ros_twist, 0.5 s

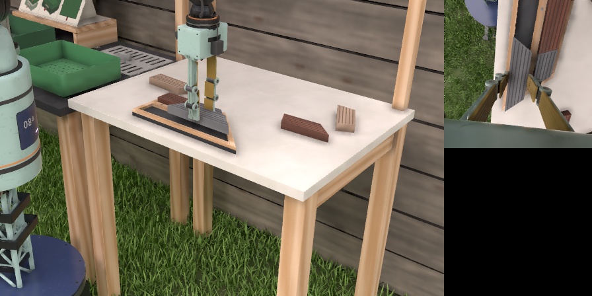R 654 13 80, 0 0 -100, 52 86 0, 54. Base. Camera 899 -1517 726, -11 89 -45, 99 13 2

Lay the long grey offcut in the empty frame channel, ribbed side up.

twist: {linear: {x: 0.002, y: 0.000, z: -0.039}, angular: {x: 0.00, y: -0.01, z: -0.01}}
gripper: {position: 0.044}
cmd_vel: {linear: {x: 0.000, y: 0.000}, angular: {z: 0.000}}
